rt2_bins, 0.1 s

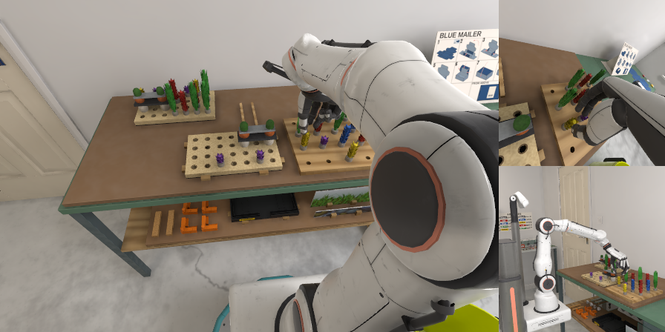R 584 -102 144, -1 1 -100, 65 -76 -1, 30, tips 21 41 177, 34 92 178, 9 92 178, -14 57 94, -30 56 84. Base. Camera 18 148 629, 65 -7 -76, -10 -100 0

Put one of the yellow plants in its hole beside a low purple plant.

0 128 128 128 128 128 128 199 128 128 128 128 128 128 128 128 128 128 128 128 128 128 128 128 128 128
